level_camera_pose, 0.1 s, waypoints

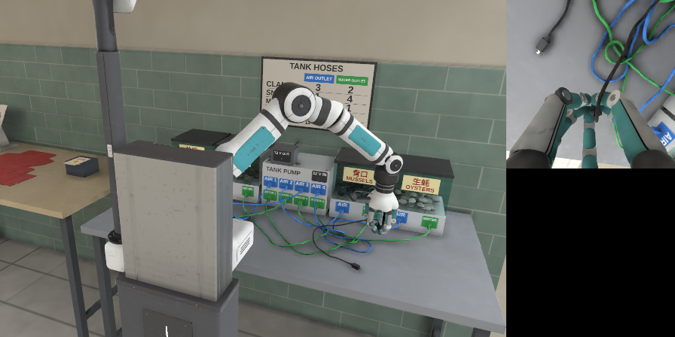R 447 651 1219, 0 100 4, 83 -2 55, 14, tips 0 -12 144, 11 -2 145, 15 12 147, -10 9 147, -13 -4 144. Base. Camera 751, 1 34 94, 100 -2 0
R612663555500600504583498555014t500500500i500500500m500500500r500500500l500500500 B500500500

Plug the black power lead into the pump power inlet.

R618669551500600501589500546000t500505498i493503495m487492492r511493493l506504496
